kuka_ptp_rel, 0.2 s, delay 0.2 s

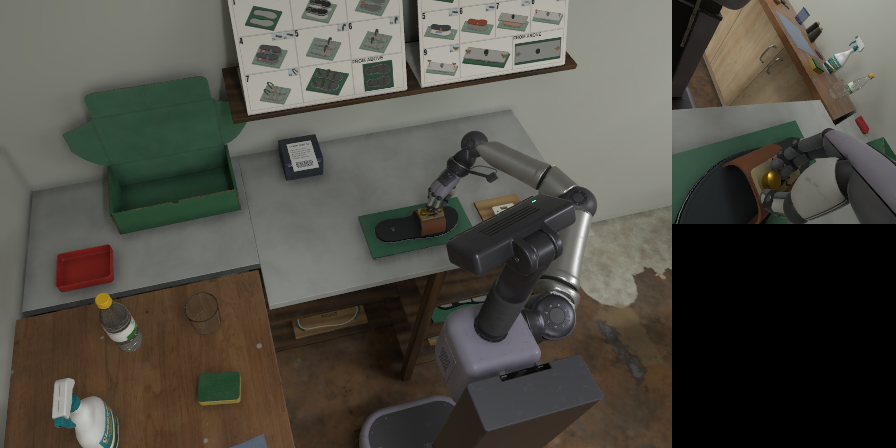R joints 115 41 65 80 -34 -79 -82, 493 -96 94, 0 -1 -100, -37 93 -1, 20, tips 12 23 104, 20 56 105, 6 56 105, -8 36 50. Torso joints 725. Base. Camera -339 448 1274, 57 -17 -80, -26 -97 2

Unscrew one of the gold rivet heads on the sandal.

PTP_REL {A1 11.56, A2 -0.59, A3 -11.69, A4 10.00, A5 -11.41, A6 13.92, A7 30.20}
GRIP(21.5)
